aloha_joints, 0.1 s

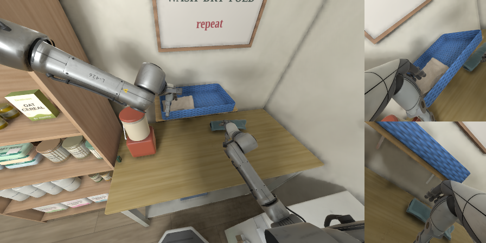R joints 2 24 -11 114 -1 -52 29, 623 -344 157, 42 -2 -91, 91 -5 42, 103, tips 9 -8 134, 25 111 135, 7 111 135, -12 111 132. L joints 114 45 -111 121 49 -50 106, 625 -25 405, 9 -7 -99, -95 30 -11, 104, tips 9 10 133, 25 -110 136, 7 -113 136, -11 -113 131. Torso joints 914. Base. Camera 141 -13 757, 72 -9 -69, -13 -99 0
[1.986, 0.786, -1.945, 2.117, 0.853, -0.873, 1.852, 1.00, 0.009, 0.010, 0.133, 0.025, -0.110, 0.136, 0.007, -0.113, 0.136, -0.011, -0.113, 0.131, 0.036, 0.426, -0.194, 1.982, -0.024, -0.911, 0.511, 0.99, 0.009, -0.008, 0.134, 0.025, 0.111, 0.135, 0.007, 0.111, 0.135, -0.012, 0.111, 0.132, 0.914, 0.000, 0.000, 0.000]

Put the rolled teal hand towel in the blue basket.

[1.984, 0.784, -1.946, 2.112, 0.854, -0.870, 1.849, 1.00, 0.009, 0.011, 0.133, 0.025, -0.112, 0.135, 0.007, -0.113, 0.136, -0.011, -0.113, 0.131, 0.038, 0.426, -0.194, 1.977, -0.023, -0.909, 0.511, 0.99, 0.009, -0.008, 0.134, 0.025, 0.110, 0.135, 0.007, 0.110, 0.135, -0.011, 0.111, 0.132, 0.914, 0.000, 0.000, 0.000]
